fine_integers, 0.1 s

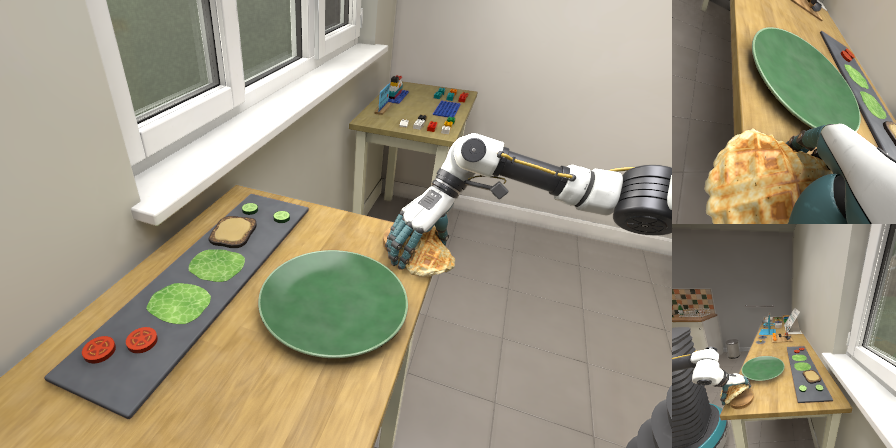R 491 -406 11, 2 2 -100, 69 73 3, 96, tips 16 -16 120, 21 106 124, 4 110 124, -13 104 121, -28 102 103. Base. Camera 534 338 582, 15 -81 -57, -98 -20 2
49081,-40623,1074,11607,29114,418,9600,1606,-1647,11983,2094,10596,12392,397,11025,12379,-1253,10369,12134,-2833,10181,10345,0,0,0

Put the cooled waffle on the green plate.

48937,-40756,1096,11640,29163,315,9600,1552,-1309,12074,2094,10104,12590,401,10451,12535,-1253,10069,12134,-2837,10118,10364,-6,13,-1
